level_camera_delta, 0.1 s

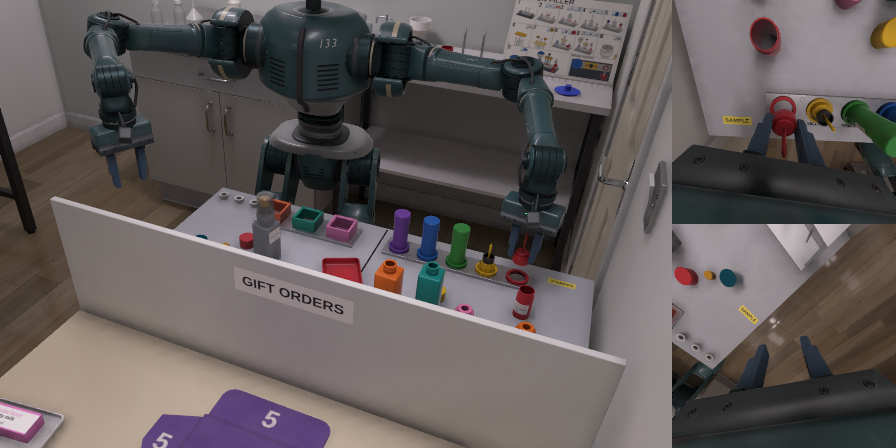R -414 624 1092, 0 100 0, -79 0 -61, 45. L 400 719 983, 0 100 0, -84 0 54, 31. Base. Camera 795, 1 56 83, 100 -3 0

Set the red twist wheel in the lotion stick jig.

R500500500 L501516499500500500490
